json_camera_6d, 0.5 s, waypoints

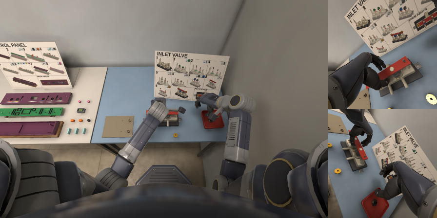R 201 4 728, -1 47 88, -58 -72 38, 47, tips 15 15 125, 24 78 126, 7 78 125, -10 40 66, -22 39 59. L -8 12 787, 1 48 88, 1 88 -48, 34, tips 15 -20 125, 24 -69 125, 6 -69 125, -10 -43 56, -22 -41 51. Base. Head 0 62. Camera 817, 0 -47 -88
{"right": {"position": [0.201, 0.004, 0.728], "rotation": [-0.815, 0.509, -0.276, -0.579, -0.721, 0.380], "gripper": 0.047, "thumb": [0.015, 0.015, 0.125], "index": [0.024, 0.078, 0.126], "middle": [0.007, 0.078, 0.125], "ring": [-0.010, 0.040, 0.066], "little": [-0.022, 0.039, 0.059]}, "left": {"position": [-0.008, 0.012, 0.787], "rotation": [1.000, -0.017, 0.000, 0.015, 0.877, -0.481], "gripper": 0.034, "thumb": [0.015, -0.020, 0.125], "index": [0.024, -0.069, 0.125], "middle": [0.006, -0.069, 0.125], "ring": [-0.010, -0.043, 0.056], "little": [-0.022, -0.041, 0.051]}, "base": [0.000, 0.000, 0.000], "head": [0.000, 1.081]}

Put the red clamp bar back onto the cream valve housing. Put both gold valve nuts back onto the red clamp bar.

{"right": {"position": [0.201, 0.005, 0.728], "rotation": [-0.810, 0.516, -0.278, -0.586, -0.717, 0.377], "gripper": 0.048, "thumb": [0.015, 0.015, 0.124], "index": [0.024, 0.077, 0.126], "middle": [0.007, 0.079, 0.125], "ring": [-0.010, 0.040, 0.066], "little": [-0.021, 0.039, 0.059]}, "left": {"position": [-0.009, 0.008, 0.779], "rotation": [1.000, -0.017, 0.001, 0.015, 0.876, -0.481], "gripper": 0.041, "thumb": [0.015, -0.019, 0.125], "index": [0.023, -0.074, 0.125], "middle": [0.006, -0.073, 0.125], "ring": [-0.010, -0.042, 0.064], "little": [-0.021, -0.039, 0.058]}, "base": [0.000, 0.000, 0.000], "head": [-0.003, 1.080]}
